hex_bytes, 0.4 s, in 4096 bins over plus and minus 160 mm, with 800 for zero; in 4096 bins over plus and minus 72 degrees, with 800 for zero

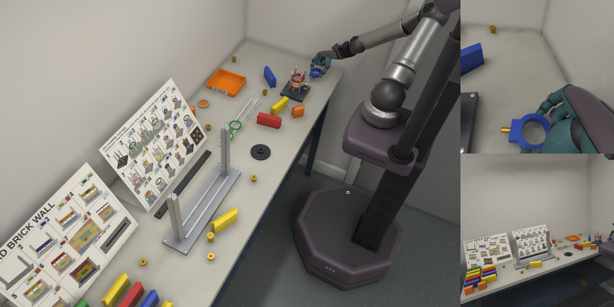R 422 1219 1567, -36 91 -22, -52 0 85, 31, tips 15 15 124, 15 78 125, 7 44 63, -10 42 57, -22 42 52. Base. Camera 1258, 0 76 65, 100 0 0

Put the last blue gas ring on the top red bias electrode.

B1C72D4E58AE7FE683D5E8008008008008008008008008007F58127F2800800800800800800
